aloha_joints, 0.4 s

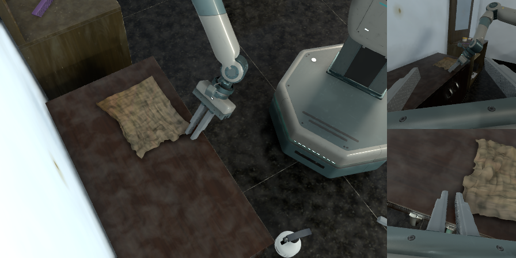R joints -65 132 32 121 -144 54 113, 642 -370 537, 60 -16 -79, -26 -97 0, 15. L joints 47 41 -22 92 -52 73 -42, 630 176 807, 4 -100 -7, -98 -5 21, 128. Torso joints 348. Camera 1133 -57 1664, -40 -25 -88, -55 83 1
[0.829, 0.724, -0.380, 1.609, -0.902, 1.272, -0.735, 1.00, -1.131, 2.306, 0.564, 2.109, -2.512, 0.939, 1.971, 0.12, 0.348]

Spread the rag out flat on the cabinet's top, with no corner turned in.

[0.828, 0.724, -0.380, 1.610, -0.902, 1.272, -0.736, 1.00, -0.879, 2.219, 0.489, 2.155, -2.308, 0.933, 1.798, 0.66, 0.349]
